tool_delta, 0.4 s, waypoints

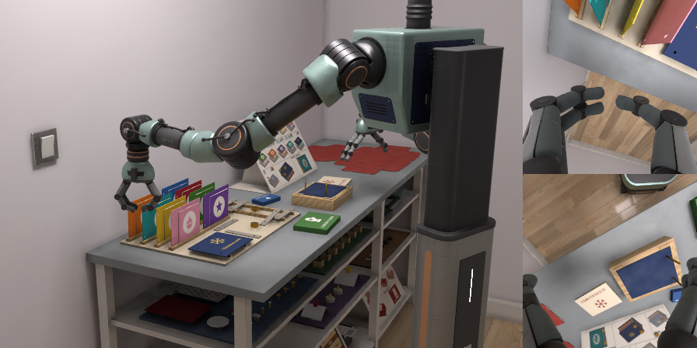R 368 577 2328, 0 100 -1, -80 -1 -60, 126, tips 0 -102 126, 12 102 129, -12 102 129. L -340 592 1776, -4 100 0, 99 4 -15, 14, tips 0 16 130, 12 -15 130, -12 -15 130. Base. Camera 741, 0 26 96, 100 0 0

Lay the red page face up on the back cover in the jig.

R500508498501500500500t500500499i500500499m500500499 L495495505499501500499t500500500i500500500m500500500 B503479465
